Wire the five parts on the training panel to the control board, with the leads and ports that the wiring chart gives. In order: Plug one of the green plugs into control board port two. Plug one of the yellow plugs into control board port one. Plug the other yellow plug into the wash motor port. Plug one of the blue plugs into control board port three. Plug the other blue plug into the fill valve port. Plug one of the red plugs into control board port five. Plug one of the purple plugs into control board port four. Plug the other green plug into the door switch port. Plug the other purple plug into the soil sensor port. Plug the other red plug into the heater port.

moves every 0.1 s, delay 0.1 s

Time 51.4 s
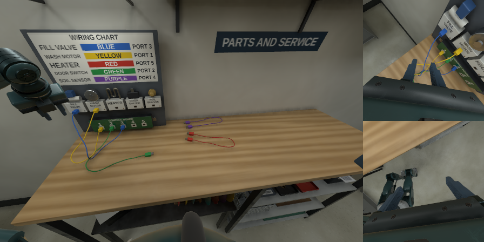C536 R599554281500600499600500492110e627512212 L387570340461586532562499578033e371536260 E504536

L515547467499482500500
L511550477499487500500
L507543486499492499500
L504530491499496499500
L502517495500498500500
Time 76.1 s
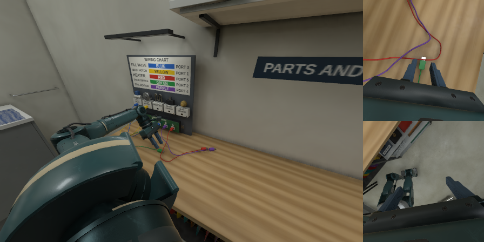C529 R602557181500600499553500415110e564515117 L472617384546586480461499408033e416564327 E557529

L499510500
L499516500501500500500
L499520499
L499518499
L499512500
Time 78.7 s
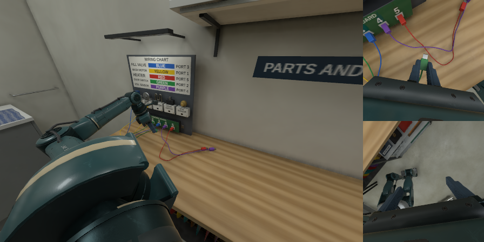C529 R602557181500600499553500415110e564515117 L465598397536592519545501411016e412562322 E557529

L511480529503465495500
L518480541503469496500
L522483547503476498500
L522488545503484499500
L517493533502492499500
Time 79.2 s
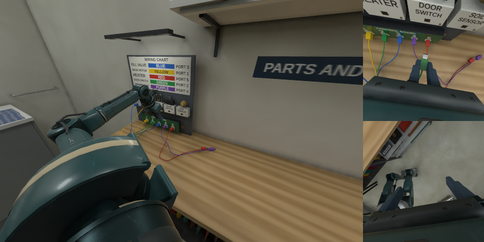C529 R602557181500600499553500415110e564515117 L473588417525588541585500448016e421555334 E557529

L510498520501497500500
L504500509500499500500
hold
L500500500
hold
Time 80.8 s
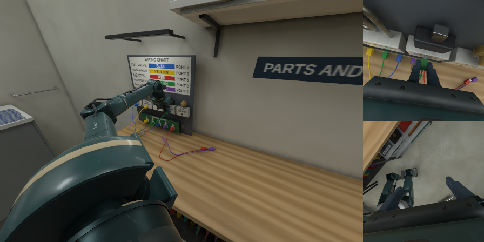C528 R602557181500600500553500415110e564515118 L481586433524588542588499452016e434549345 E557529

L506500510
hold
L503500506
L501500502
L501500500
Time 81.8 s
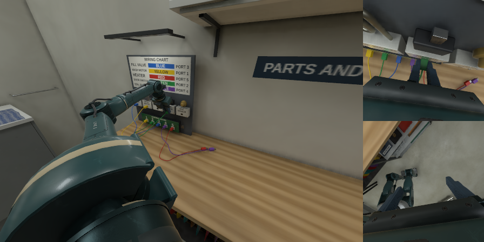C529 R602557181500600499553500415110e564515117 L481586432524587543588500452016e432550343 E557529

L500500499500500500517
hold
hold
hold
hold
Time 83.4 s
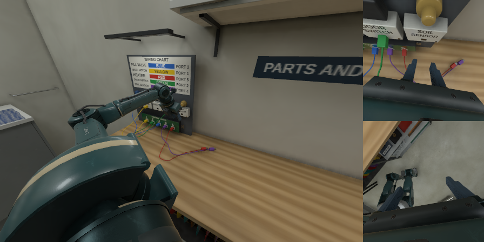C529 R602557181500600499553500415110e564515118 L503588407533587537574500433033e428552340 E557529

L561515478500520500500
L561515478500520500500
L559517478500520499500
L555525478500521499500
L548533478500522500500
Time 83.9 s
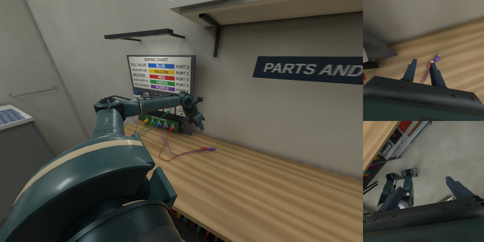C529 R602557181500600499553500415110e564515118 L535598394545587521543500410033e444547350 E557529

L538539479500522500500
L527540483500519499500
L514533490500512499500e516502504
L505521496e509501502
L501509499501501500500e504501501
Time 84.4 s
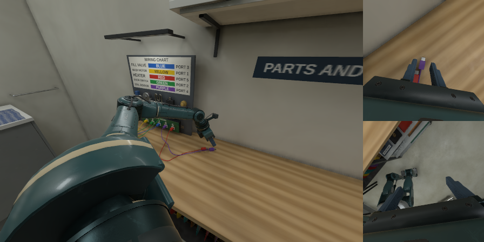C529 R602557181500600499553500415110e564515117 L548617387549587508517500401033e455547354 E557529

Le501500500
L500499500500500500500
hold
L500501500
L500506500
L499511500
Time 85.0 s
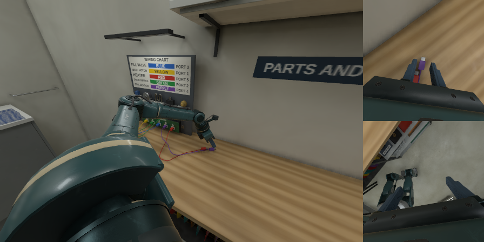C529 R602557181500600499553500415110e564515117 L548617387549587508516500401033e456547354 E557529

L498517500
L499520500
L499517500
L499511500
L500505500
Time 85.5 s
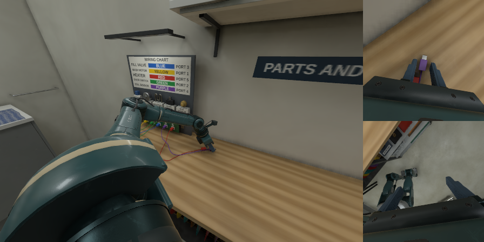C529 R602557181500600499553500415110e564515117 L548626387549587508516500401033e458549354 E557529

hold
hold
L500500500500500500466
hold
hold
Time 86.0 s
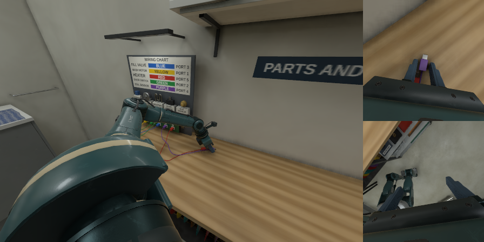C529 R602557181500600499553500415110e564515117 L548627387549587508516500401021e458549355 E557529

hold
hold
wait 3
L499492501
L496483502500497500500
L484473507500489500500
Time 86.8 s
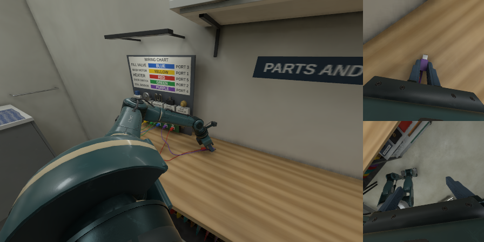C529 R602557181500600499553500415110e564515117 L547624387549587509517500401016e456549354 E557529

L469467513499482500500
L457465517499478500500
L451466520500476500500
L448466521500475500500
L447467521500475500500
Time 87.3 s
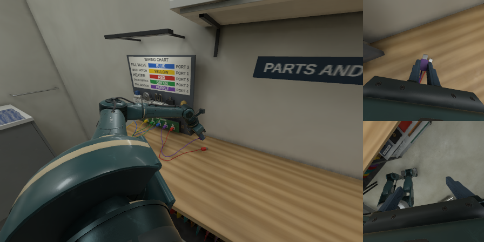C529 R602557181500600499553500415110e564515117 L527607396543587526552500415016e436549346 E557529

L447467520500476501500
L449468520500477501500e480510484
L454470522500478500500
L463474523500480500500
L482484521500488501500
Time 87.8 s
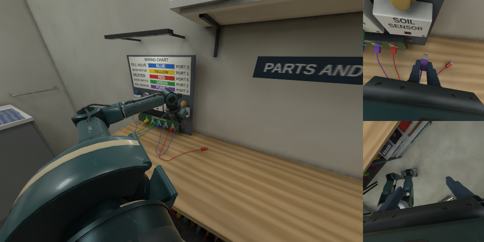C529 R602557181500600499553500415110e564515118 L500589407528587542584500445016e426553339 E557529

L499494518500496501500
L504499510500499500500
L502500503
hold
hold
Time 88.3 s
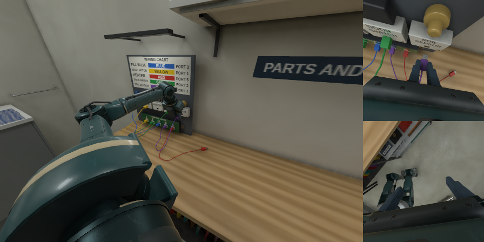C529 R602557181500600499553500415110e564515117 L498586413524587543588500452016e429551341 E557529

hold
L503500504
L505500508500500501500
L506500510
L506500511
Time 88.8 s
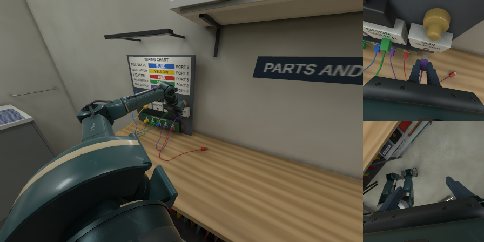C529 R602557181500600499553500415110e564515117 L499586416524587543588500452016e432550343 E557529

L505500510
L505500509
L506500510
L507500512
L507500512
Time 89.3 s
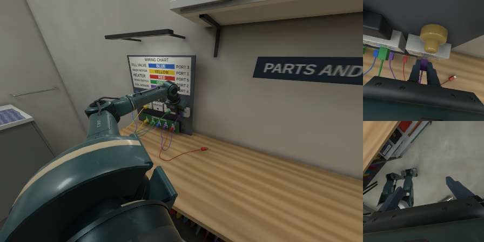C528 R602557181500600500553500415110e564515118 L502586420523588542588500452016e436548347 E557529

L508500514
hold
hold
L504500506
L502500502
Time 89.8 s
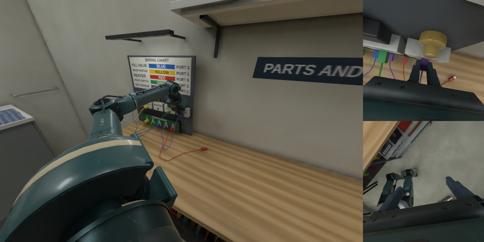C528 R602557181500600500553500415110e564515118 L502586422522588541587500451016e438548347 E557529

L501500500
L500500499
hold
hold
L501500499499500500517
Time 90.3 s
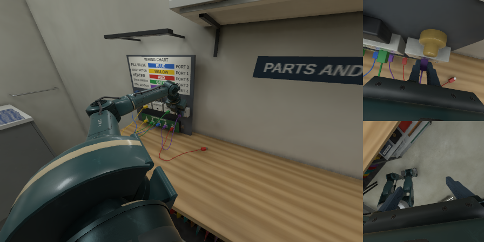C529 R602557181500600499553500415110e564515117 L502586421523587543588501452016e436548346 E557529

hold
hold
hold
L499500500
hold
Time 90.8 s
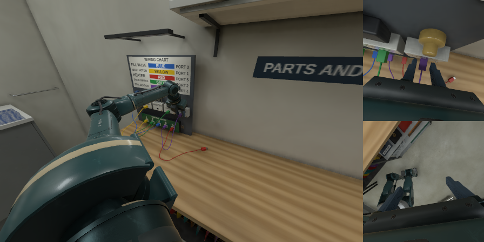C529 R602557181500600499553500415110e564515117 L502586420523587543588500452033e436548346 E557529

L500499500
hold
L500495500
L499490498
L498482490
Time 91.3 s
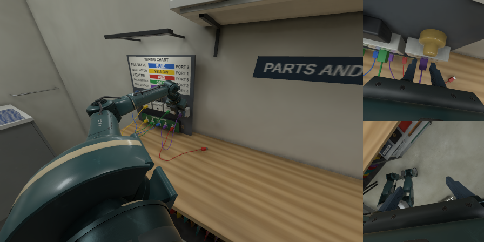C529 R602557181500600499553500415110e564515117 L502585420523587543588500452033e436548346 E557529

L498472479500501499500
L504468467500505499500
L514471458500511500500
L531481460500519500500
L549493469500527500500
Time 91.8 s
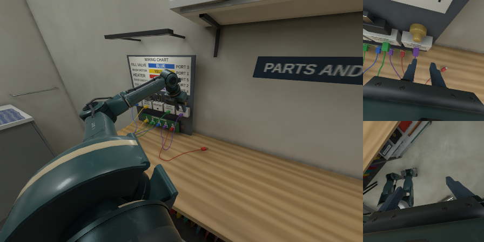C529 R602557181500600499553500415110e564515118 L505570405529587540581500442033e432549344 E557529

L557507476500532500500
L554520479500532500500
L542535482500527500500
L527549487500520500500
L515558491500515500500
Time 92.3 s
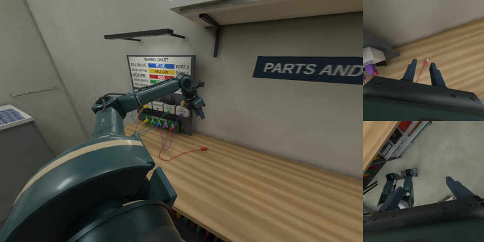C529 R602557181500600499553500415110e564515118 L531581392545587520540501408033e441547349 E557529

L508560493500512499500
L505558493500510499500
L505553494500508500500
Re500500500 L504542496500506500500e509500504
L501528498
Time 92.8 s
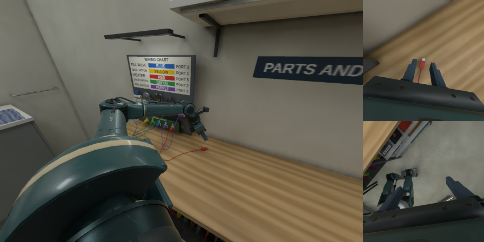C529 R602557181500600499553500415110e564515117 L536611388548587510521500402033e444549350 E557529

L500514499
L499507499
hold
hold
hold
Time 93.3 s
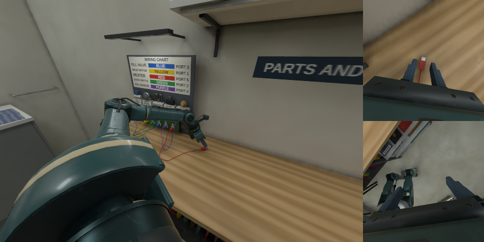C529 R602557181500600499553500415110e564515117 L536617388549587510519500402033e445549350 E557529

L499505500
L499510500
L499517500
L500520500
L500517499
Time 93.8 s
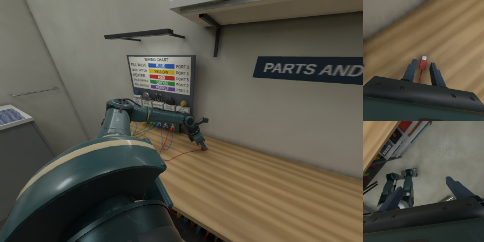C529 R602557181500600499553500415110e564515117 L536624388549587510520500402033e447549351 E557529

L500511499
L499506500
hold
hold
L500500500500501500466
hold
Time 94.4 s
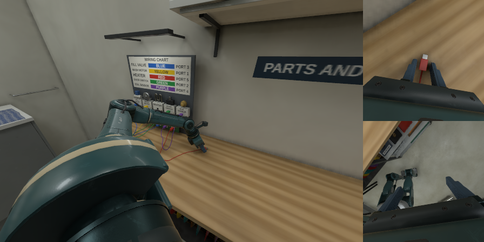C529 R602557181500600499553500415110e564515117 L536627388549587509519500402033e448550351 E557529

hold
hold
hold
hold
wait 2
L500493500
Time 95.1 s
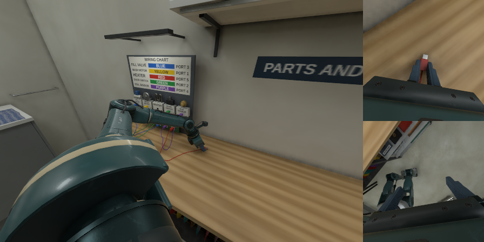C529 R602557181500600499553500415110e564515117 L536627388549587509519500402016e448550351 E557529

L499484501500499500500
L495470503500498500500
L492458505500496500500
L488449506500495500500
L485445507500494500500
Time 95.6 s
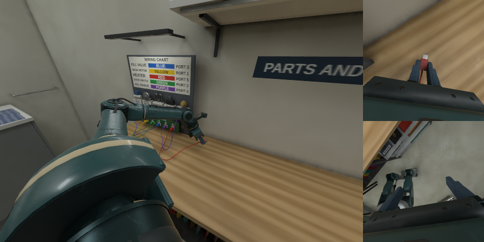C529 R602557181500600499553500415110e564515117 L532609390548587512524500403016e441549348 E557529

L481445509500493500500
L476447510500492500500
L468453513500489500500
L459462515499487500500
Re500500500 L451474516499486500500e481511486
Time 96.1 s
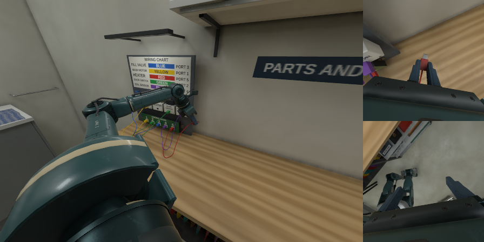C529 R602557181500600499553500415110e564515118 L516582396546587521541500409016e431549343 E557529

L445484517500485501500
L443493517500485500500
L441498517500485500500
L441500517500485501500
L441501517500485501500
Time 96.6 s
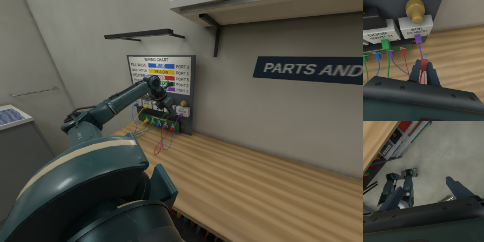C529 R602557181500600499553500415110e564515117 L485577406538587532565500424016e420555333 E557529

L442501518500485500500e489508487
L444503521500485500500e493507491
L452510531500485501500e500502499
L463517540500486501500e508496509
L478519544501489501500
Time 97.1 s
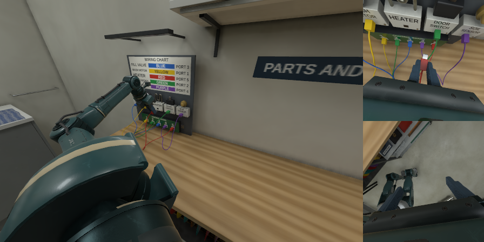C529 R602557181500600499553500415110e564515118 L458581421528587541584499445016e419557332 E557529

L490516543501492501500
L500509532501495501500
L506503520
L506501509
L503500503
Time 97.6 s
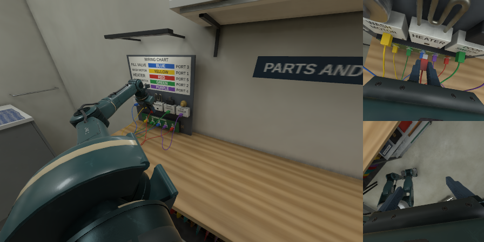C529 R602557181500600499553500415110e564515117 L456586435523587544588500452016e427552340 E557529

hold
hold
hold
L501500504
L503500509499500499500
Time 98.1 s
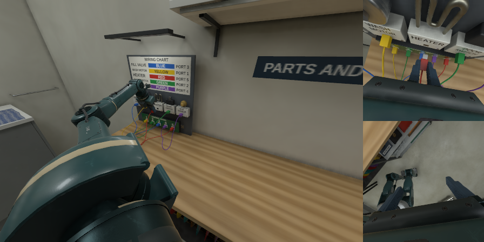C529 R602557181500600499553500415110e564515118 L457586436523587544588500452016e428552340 E557529

L505501512
L505501512
L505500511
L505499510
L506500510
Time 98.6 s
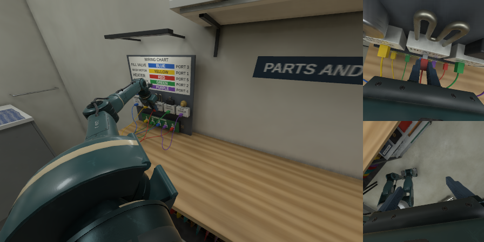C529 R602557181500600499553500415110e564515118 L459586442524587542588499452016e435548346 E557529

L507499511
L507500511
L508500513
L507500513
L506500509
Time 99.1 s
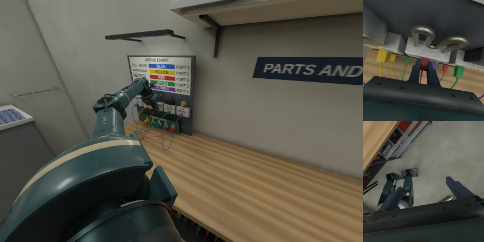C528 R602557181500600500553500415110e564515118 L460586445524588540587499452016e441546349 E557529

L504500505
L502500501
L501500499
L500500498
hold
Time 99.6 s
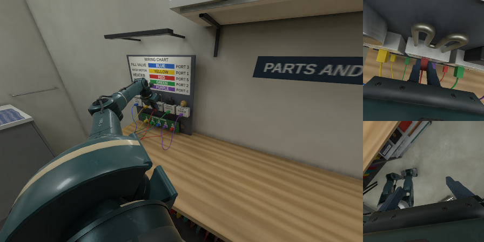C529 R602557181500600499553500415110e564515117 L460586444524587543588499453016e437548346 E557529

hold
L501499498499501500517
hold
L500499498
hold
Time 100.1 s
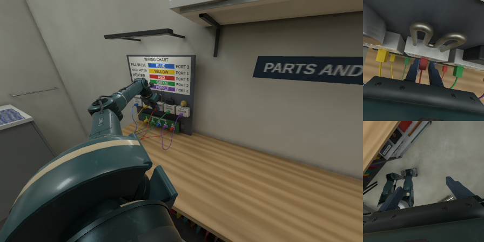C529 R602557181500600499553500415110e564515118 L460586443524587542588499452033e437548347 E557529

hold
L500500501
L500497500
L500492499
L499485495
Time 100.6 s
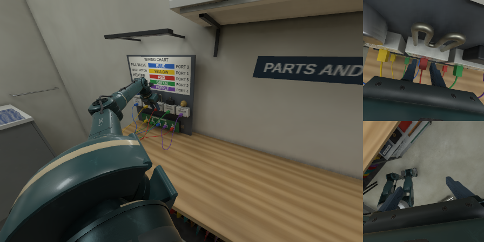C529 R602557181500600499553500415110e564515117 L460585443524587542588499452033e437547347 E557529

L500475482499502500500
L500467468498505501500
L501465455497507501500
L504468447497508502500e479515484
L511474443496510503500e483516485
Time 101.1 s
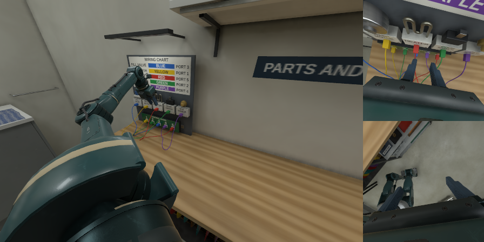C529 R602557181500600499553500415110e564515118 L460568424526589537583499444033e427552340 E557529

L519481441495511503500e487512488
L526490441495512503500e490510490
L532496442495513504500
L535500443494513504500
L536501443494513504500e491490493
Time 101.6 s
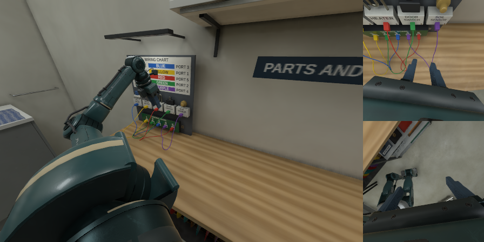C529 R602557181500600499553500415110e564515118 L474563393526593525569500428033e422557334 E557529

L535501443495514504500e491485493
L535503442495514504500e497486498
L535508443496513504500e499490500
L532515444496512505500e504494504
L528520448496511504500e504498504
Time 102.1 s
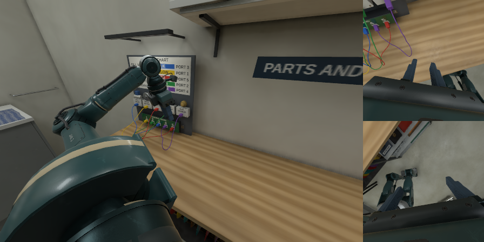C529 R602557181500600499553500415110e564515117 L492566362521597514550501414033e420551333 E557529

L522524454496510503500
L515521467497508502500
L509515480498505502500
L505507491
hold
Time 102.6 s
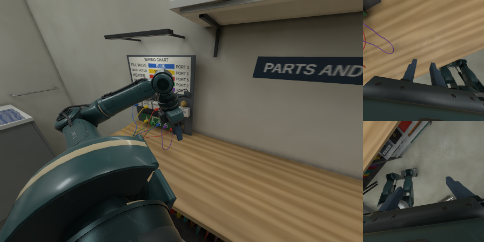C529 R602557181500600499553500415110e564515117 L499575347518598508540500408033e420551334 E557529

L500501499
hold
hold
hold
hold
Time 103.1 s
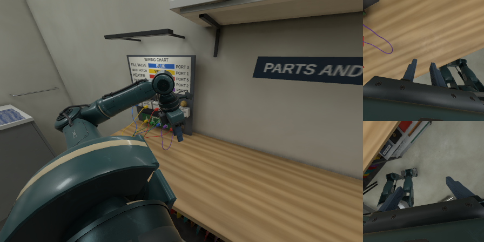C529 R602557181500600499553500415110e564515117 L499575347518598508540500408033e420551334 E557529

hold
hold
hold
hold
hold
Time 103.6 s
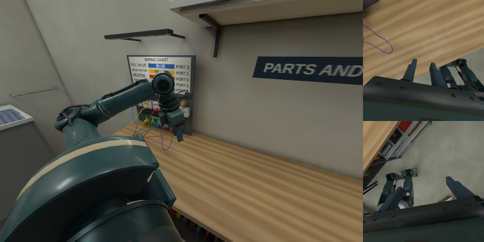C529 R602557181500600499553500415110e564515117 L499575347519598508540500408033e420551334 E557529

done
